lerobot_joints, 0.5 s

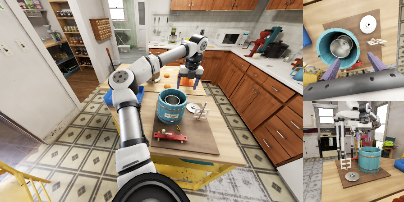R joints -22 109 79 82 73 102 124, 750 -210 271, 1 -1 -100, -14 -99 1, 83. Torso joints 687. Base. Camera 254 -1 597, 75 -1 -66, -1 -100 0
{"j1.pos": -21.6, "j2.pos": 109.1, "j3.pos": 78.7, "j4.pos": 82.2, "j5.pos": 72.6, "j6.pos": 102.4, "j7.pos": 123.8, "grip.pos": 75, "t1.pos": 687.3, "forward.pos": 0.0, "left.pos": 0.0, "turn_left.pos": 0.0}

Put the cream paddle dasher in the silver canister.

{"j1.pos": -6.5, "j2.pos": 107.8, "j3.pos": 83.4, "j4.pos": 77.4, "j5.pos": 74.2, "j6.pos": 99.7, "j7.pos": 115.0, "grip.pos": 31, "t1.pos": 687.3, "forward.pos": -0.2, "left.pos": 0.0, "turn_left.pos": 0.0}
